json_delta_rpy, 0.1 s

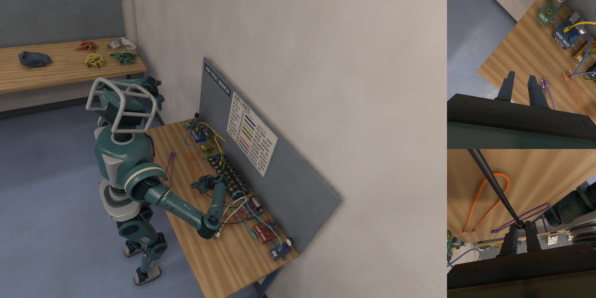R 339 -127 95, -38 64 -67, -87 -48 4, 16. L 333 382 284, 25 14 -96, 47 -88 -1, 27. Base. Camera -140 -937 1344, 44 56 -70, 85 -51 13

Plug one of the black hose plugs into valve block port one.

{"right": {"position": {"x": -7.0, "y": 16.3, "z": 12.6}, "rotation": {"roll": 0.6, "pitch": 0.5, "yaw": -0.4}, "grip": 0.00}}
